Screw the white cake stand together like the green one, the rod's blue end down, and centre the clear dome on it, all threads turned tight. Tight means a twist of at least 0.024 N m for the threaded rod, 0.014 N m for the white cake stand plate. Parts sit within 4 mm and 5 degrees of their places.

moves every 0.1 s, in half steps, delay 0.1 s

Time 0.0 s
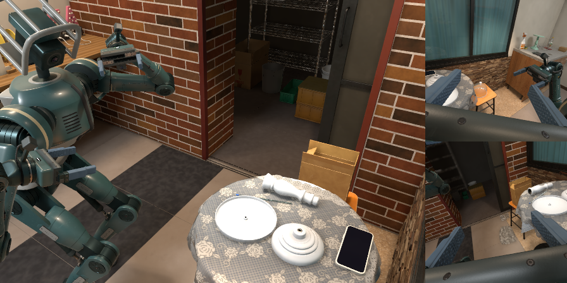C533 R410629435570524567569501427110e342684408 L425592505530512405405508471110e443642593

hold
R500496500 L500496500
R500484500e500484500 L500484500e500484500
R500468500e500468502 L500468500e500468500
R500456500e500458500 L500456500e500456500
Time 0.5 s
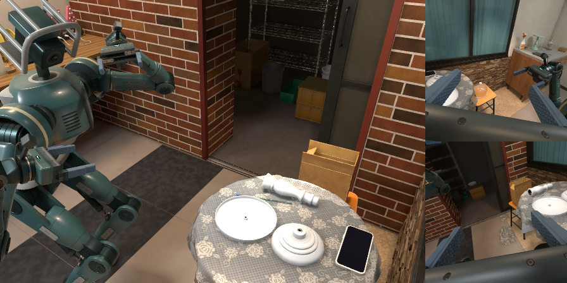C533 R410625435570524567569501427110e342680407 L425588505530512405405508471110e443638593

R500448500e503450493 L500448500e502448498
R500450500e501452494 L500450500e502450498
R500454500e499456496 L500454500e500454500
R500460500e500460500 L500460500e500460500
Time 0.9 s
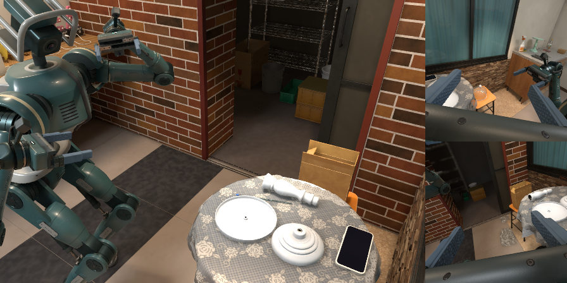C533 R410614435570524567569501427110e343670406 L425577505530512405405508471110e444627592

R500460500e500460500 L500460500e500460500
R500460500e500460502 L500460500e500460500
R500460500e500460502 L500460500e500460500
R500462500e499462504 L500462500e500462500
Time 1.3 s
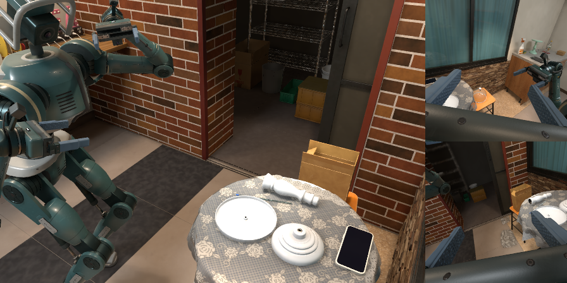C533 R410605435570524567569501427110e343661406 L425568505530512405405508471110e444618592

R500470500e496468511 L500470500e497470505
R500484500e496482511 L500484500
hold
hold
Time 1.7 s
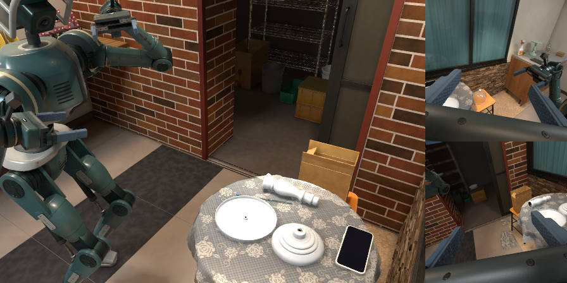C533 R410601435570524567569501427110e342657408 L425565505530512405405508471110e443615593

hold
hold
hold
B504500499
B512500498
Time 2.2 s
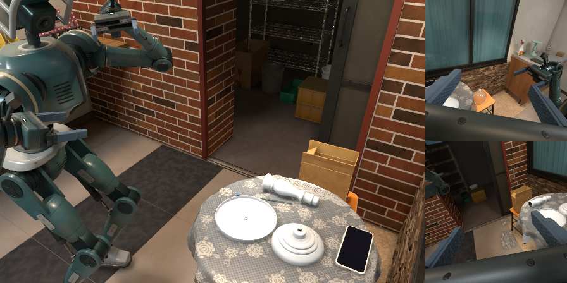C533 R410601435570524567569501427110e342657408 L425564505530512405405508471110e444614593

B523499496
B535498494
B545498492
B552498490
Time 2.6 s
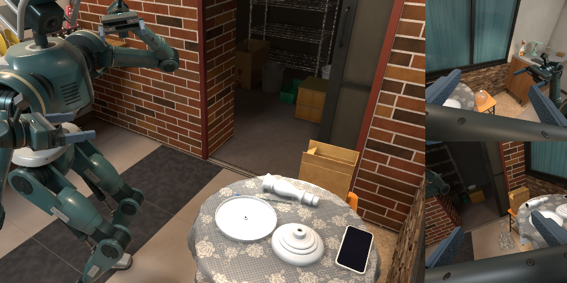C533 R420601431572524566567501426110e354657405 L436564501529512405404508472110e459614588

B558498489
B562497489
B565497488
B566497488
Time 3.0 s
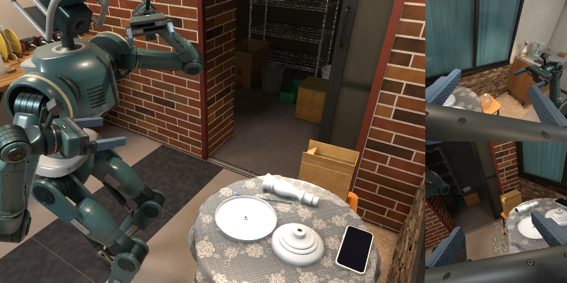C533 R443601424574524563565501424110e376657399 L461564493526512404403508475110e487614579

B565497488
B561497489
B556498490
B549498491
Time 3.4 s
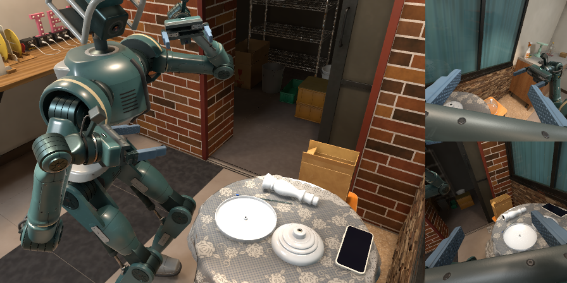C533 R467601414576524561562501422110e399656393 L487564483522512403403508479110e516614568

B540499493
B531499494
B520499496
B509499498
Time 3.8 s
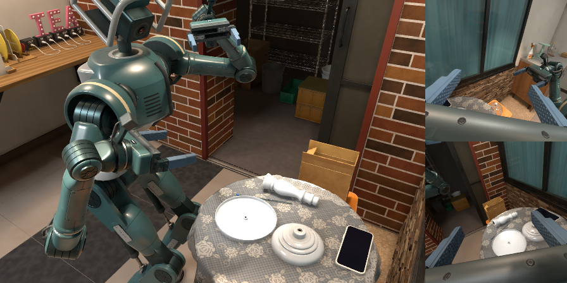C533 R481601409577524559561501421110e410656389 L503565477520512403402508481110e530614562

hold
hold
hold
hold
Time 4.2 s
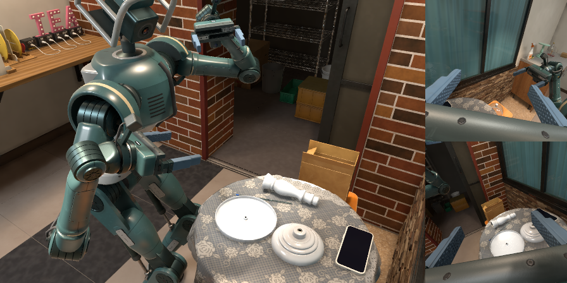C533 R481601408577524559561501420110e411656389 L503564477520512403402508481110e531614562

R510504502503498504460 L509512493503498504460
R523506507505496509460 L516528483507496509460
R540512512509496517460 L530550469515492516460
R553518516512494525460 L540568458519490521460
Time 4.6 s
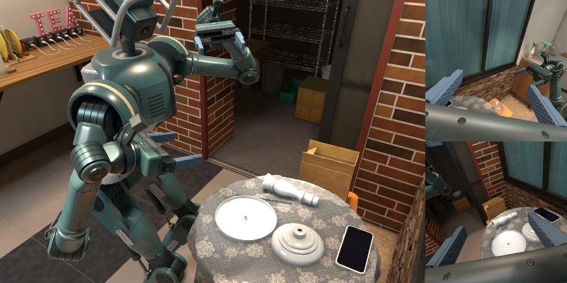C533 R485602409575526561562506422091e411654386 L506569474521517404402504479095e531616561

R560522519512492527460 L542578455522488523460
R564524521512492528460 L540578460522486523460
R564524523515492530460 L535578464524484523460
R562526525515492530464 L531578467523484521460
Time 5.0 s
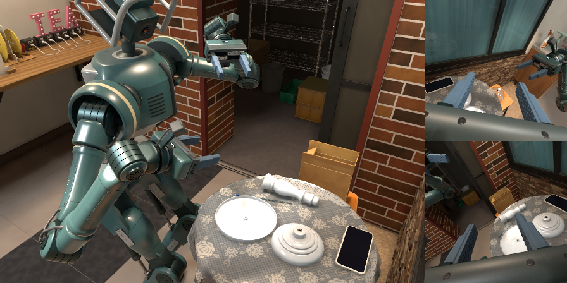C533 R498607414564535568563527427055e414643376 L515585465526536410405492469059e530620557

R560528525513492530500 L530576471523482519468
R558530524513492530500 L527578476525480517500
R556530524511492531500 L524580482525478517500
R554530524510494529500 L520580487524478515500
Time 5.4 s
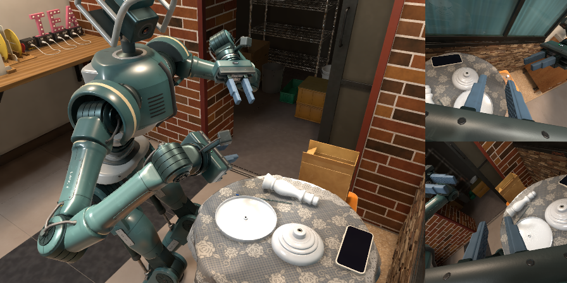C533 R512613419550541576559548435024e424633370 L522603459531555423412485454023e530621552

R554528526510494529500 L517580493522478511500
R554528526510494529500 L516582498521476507500
R555530528508494529500 L517586504519472505500
R555532528509494531500 L519590507518470501500
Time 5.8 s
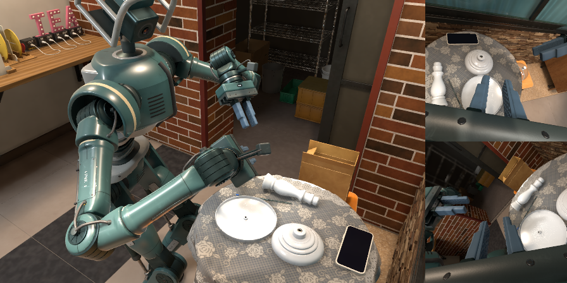C533 R524620424537545582549565442024e441634372 L526621457539569440424488437022e529625548

R557532530509494531500 L520594511516472500500e494520499
R557532530509494531500 L520596513512472498500e495512507
R559530528506496529500 L524594513507472495500e498506510
R561530527506496529500 L526594512505472493500e499502508
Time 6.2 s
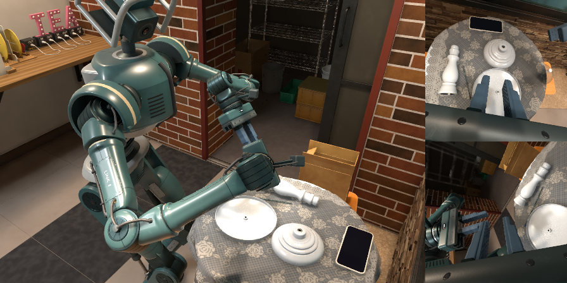C533 R536627431521546586534579450024e459635380 L530641460551574457440496420022e528628549

R562530525506496529500 L528596514505472493500e501500504
R562528525504498528500 L532598513503472491500e502496500
R549522519503500522500 L534596511499474490500e499502494
R534514513502500514500 L534596509497476490500e498504488
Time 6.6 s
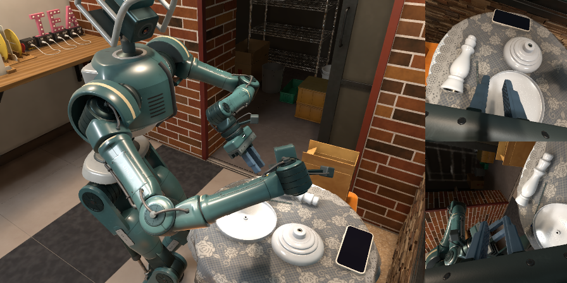C533 R549633437509545589518587454024e474632389 L538663463564571471458501409022e528628548

R517506506 L535594507497478492500e501494480
L535586507497480492500e504484471
R500500500500502500500 L527564504497484494500e502488471
L517542504497490496500e501490478
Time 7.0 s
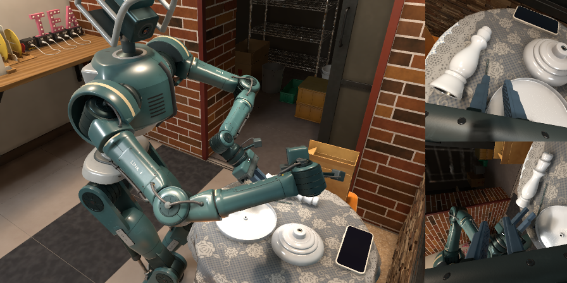C533 R552635438507544589514588455024e476631391 L545682464572566480473501404022e528626543

L508520501498496498500e502490488
Le501496496
hold
hold
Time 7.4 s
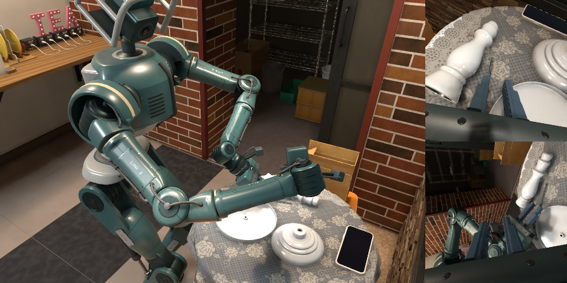C533 R552635438508544589514588455024e476631391 L547686465574565482476500403022e528625541

hold
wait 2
L502502502e502492498
L505506503e503486495
L505506503500498500500e503486493
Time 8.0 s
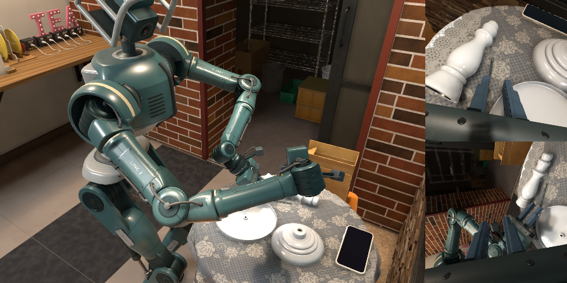C533 R552634438508544589514588455024e476631391 L547686465574565482476500403022e529624541

L505508505e501494496
L505508505e500500500
L507508507e501500504
L507508505
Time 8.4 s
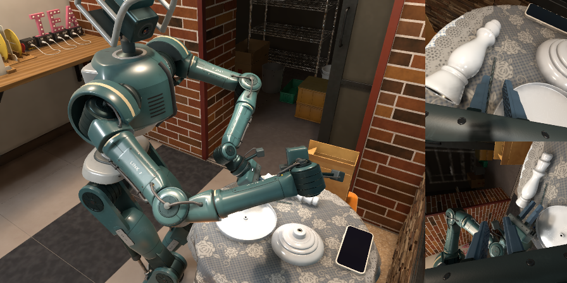C533 R552635438508544589514588455024e476631391 L548688466574565482477500403022e529623541

L507508505500498500500
L505508505
L503508504
L502510502
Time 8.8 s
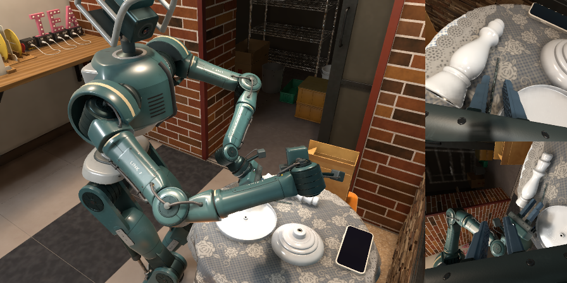C533 R552635438508544589514588455024e476631391 L550690467574565483478500402022e529624541

L502512502
L500510500
L500510500
L500510498
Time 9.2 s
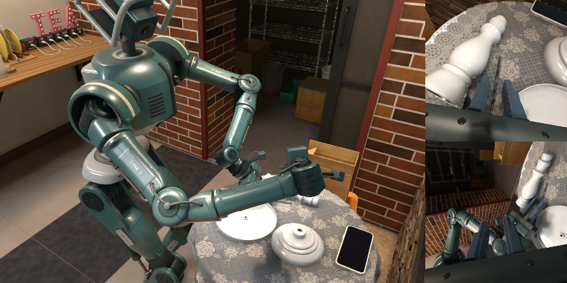C533 R552634438508544589514588455024e476631391 L550692467574565483478500402022e528625541

L500510500
L498510500
L500500500
L500500500
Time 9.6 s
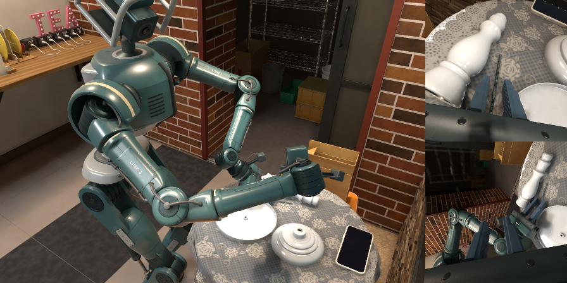C533 R552634438508544589514588455024e476631391 L550693467574565483478500403022e528626541

hold
hold
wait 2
L500500500500500500490
L498500502500500500490
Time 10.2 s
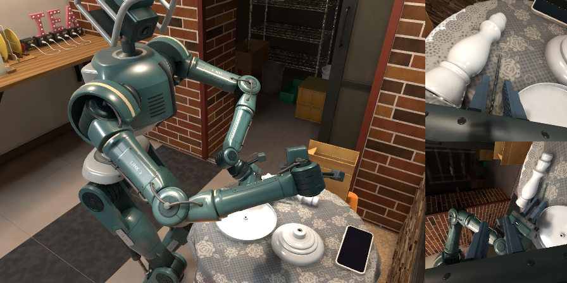C533 R552635438508544589514588455024e476631391 L550693467574565483478500403019e528626541

L498500502500500500490
L500500500500500500494
hold
hold
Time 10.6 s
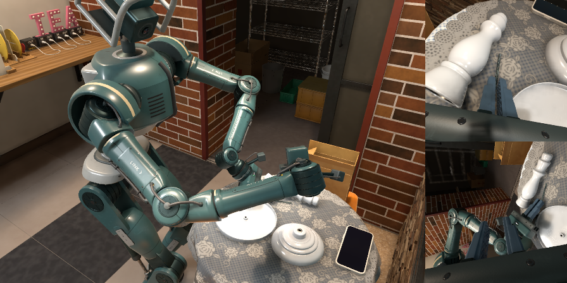C533 R552635438508544589514588455024e476631391 L550693467574565483478500403005e528626541

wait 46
L500488500
L500474500
L500466500
L500468500
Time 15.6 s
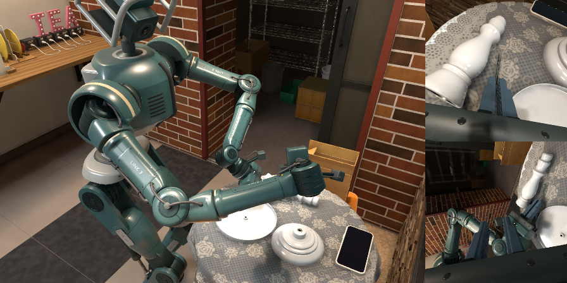C533 R552635438508544589514588455024e476631391 L550690467574565483478500403005e529623542

L500482500
hold
hold
L509492495500504502500
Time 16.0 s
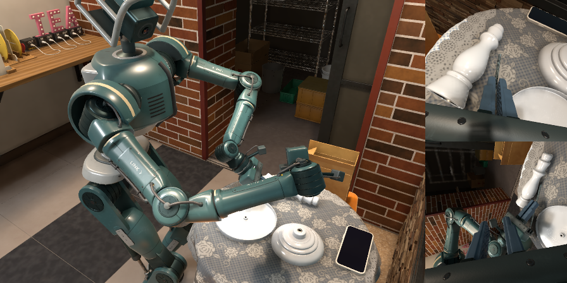C533 R552635438508544589514588455024e476631391 L550686467574565483478500403005e529622542

L520482487501508504500
L539470474499516506500
L553464464500524510500
L560458457498528510500e510454513
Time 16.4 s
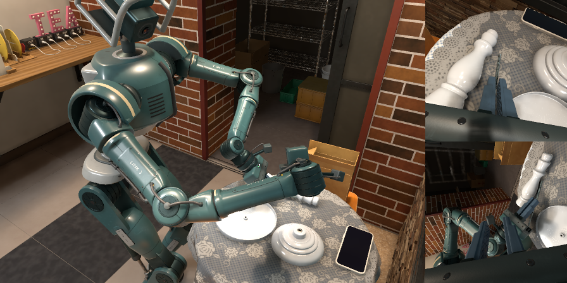C533 R552634438508544589514588455024e476631391 L556682463570568477469499405005e531617545

L558460455498532510500e509452507
L554464456496534511500
L550470458494534511500
L541474464493532509500
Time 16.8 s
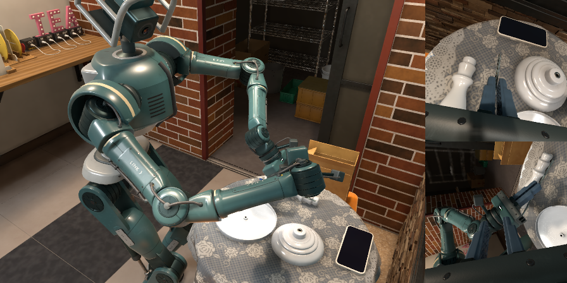C533 R553635438508544589514588455024e476631391 L568674453556573460448493415005e532608546

L533480467491532507500
L524484468489534506500
L518488473488534504500
L511490478486534502500
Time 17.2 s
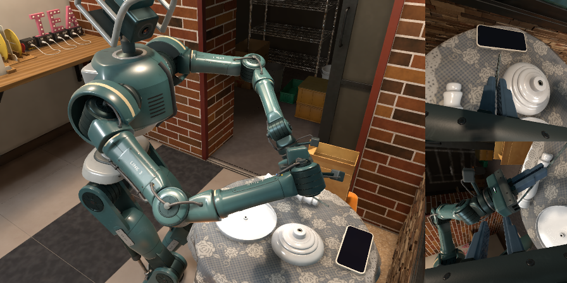C533 R552634438508544589514588455024e476631391 L575669446540572443429484431005e532606545

L504492483484532502500
L495492491482532501500
L487490494479532497500
L482488501477530495500
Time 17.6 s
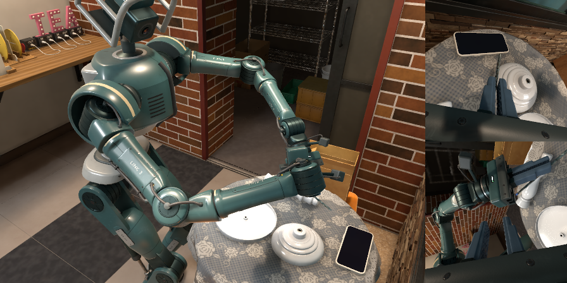C533 R552635438508544589514588455024e476631391 L575667443524564427415477452005e532613549

L477484508479528493500
L472480512478526489500
L468476515478526487500
L465470521478524487500
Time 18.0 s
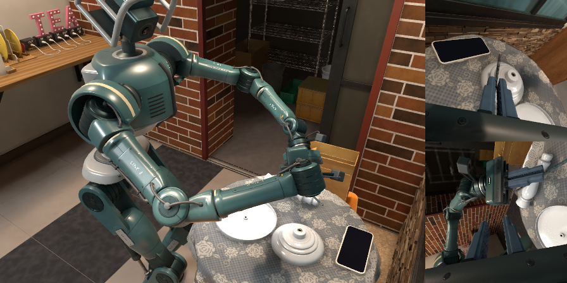C533 R552634438508544589514588455024e476631391 L570664445511550414406476474005e528626558

L463462526478524485500
L462454530479522481500
L460448532479522481500
L460446532481520481500
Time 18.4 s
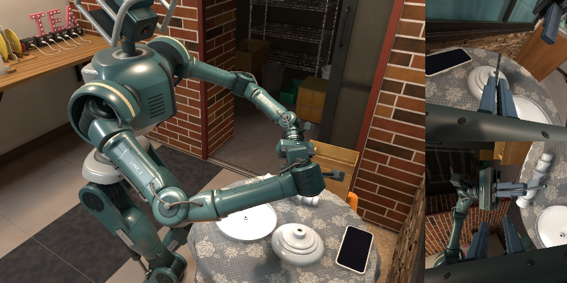C533 R553635438508544589514588455024e476631391 L562655451501535406401486494005e524633568

L464446532483518480500
L472454526487514484500
L481468519492510489500
L491486509
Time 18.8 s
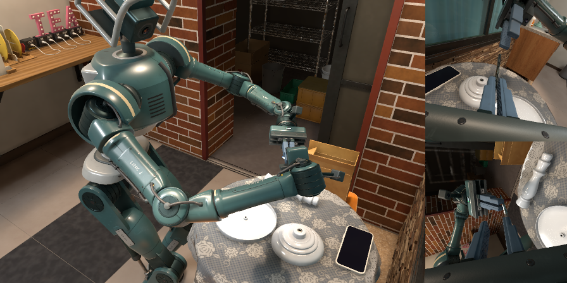C533 R552634438508544589514588455024e476631391 L555644457493525403400499507005e521634575

hold
hold
R499506506
R500512514
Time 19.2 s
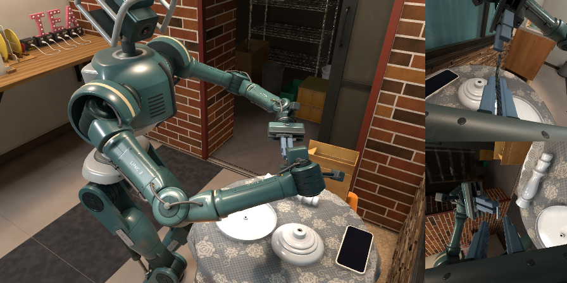C533 R552635438508544589514588455024e476631391 L554643458492525403400500508005e521634575

R502516524
R501520532
R502522538
R502520538
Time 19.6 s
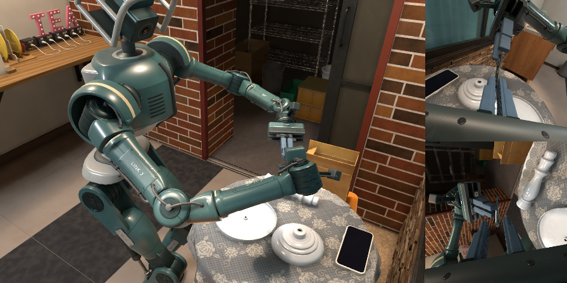C533 R553639445508544589514588455024e476634393 L554643458492525403400500508005e521634575

R502516530
R501512520
R501506510
hold
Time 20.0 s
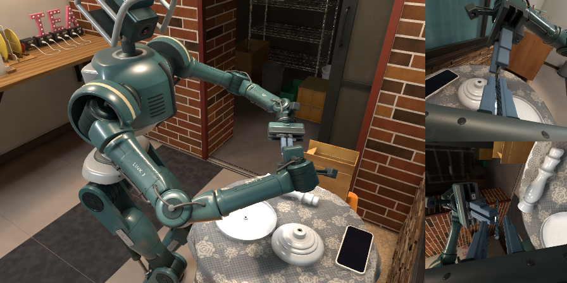C533 R553642450508544589514588455024e477636395 L554643458492525403400500508005e521634575

hold
R500498500500500500476
hold
R500500500
hold
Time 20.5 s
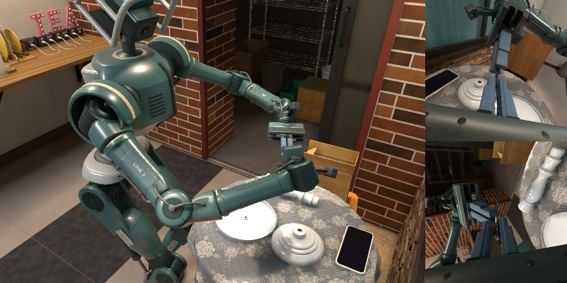C533 R553642450508545589514588455006e477636395 L554643458492525403400500508005e521634575

hold
hold
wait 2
L500500498500500500511
hold
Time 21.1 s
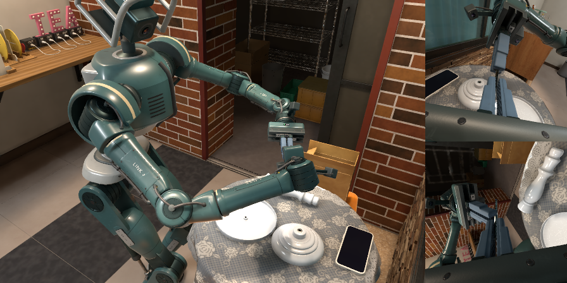C533 R553642450508545589514588455005e477636395 L554643458492525403400500508010e521634575

hold
L500500500
L501496506500500500540
L500486514500500500540
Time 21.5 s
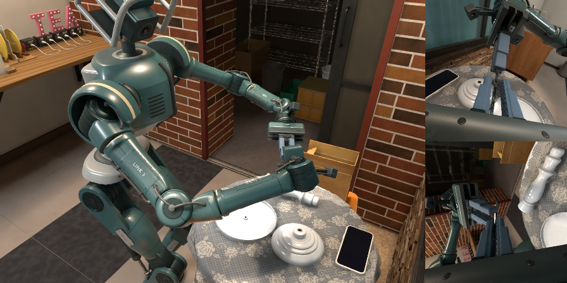C533 R553642450508544589514588455005e477636395 L554643458492525403400500508025e521634576

R500500498498500500500 L504482524502498500533
R501500496494500499500 L509486535506496499500
R504500489488498500500 L514510536510490500500
R507502481480498501500 L518540528516484502500
